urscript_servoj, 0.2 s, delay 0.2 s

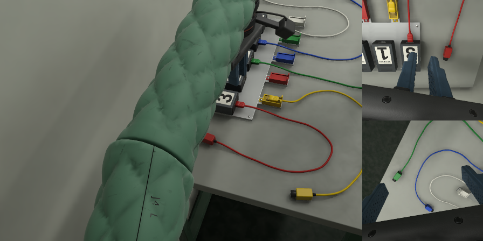R joints 109 30 -86 111 -71 96 -98, 642 11 226, 0 0 -100, 0 100 0, 110. L joints 137 68 -127 118 107 -89 76, 639 413 156, 0 1 -100, -52 85 1, 18. Torso joints 467. Camera 172 657 730, 59 -14 -80, -41 -90 -14
servoj([1.8946, 0.5182, -1.5060, 1.9294, -1.2327, 1.6781, -1.7026]) # right
rq_move(0) # right
servoj([2.3881, 1.1798, -2.2236, 2.0533, 1.8630, -1.5486, 1.3228]) # left
rq_move(213) # left
set_torso([0.467])

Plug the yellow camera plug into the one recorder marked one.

servoj([1.8951, 0.5172, -1.5058, 1.9297, -1.2325, 1.6781, -1.7014]) # right
servoj([2.2509, 1.0919, -2.1565, 2.1012, 1.8356, -1.4434, 1.6478]) # left
